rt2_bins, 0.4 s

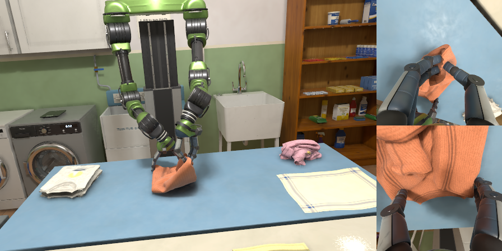R 517 -27 872, 0 0 -100, -7 -100 0, 126, tips 0 -74 146, 12 74 146, -12 74 146. L 763 45 1017, 15 -1 -99, 44 -89 8, 2, tips 0 15 144, 12 -3 147, -12 -4 145. Base. Camera 1710 -66 1458, -94 12 -31, 14 99 -6

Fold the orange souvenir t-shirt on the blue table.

0 134 124 154 128 128 128 0 128 126 127 128 128 128 128 128 128 128 128 128 128 128 128 255 128 128 128 128 128 128 128 128 128 128 128 128
